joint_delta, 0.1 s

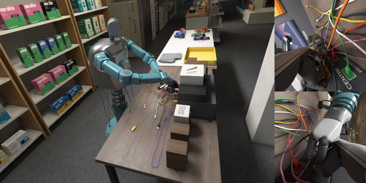R joints 82 31 -88 66 101 -34 -83, 671 -136 103, 62 -2 -79, -4 100 -6, 6, tips 22 32 107, 18 60 108, 7 45 63. L joints 66 -2 -82 58 -8 -19 -7, 649 -141 112, 94 -6 -34, 6 100 0, 0, tips 18 -39 105, 22 -48 106, 6 -44 70. Torso joints 303. Base. Camera 802 -1279 830, -34 78 -52, 94 33 -12

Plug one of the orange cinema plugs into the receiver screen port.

R498491510477511494479494t498527481i506473476m500500500 L501493501481499512501500t501493497i499505497m500500499
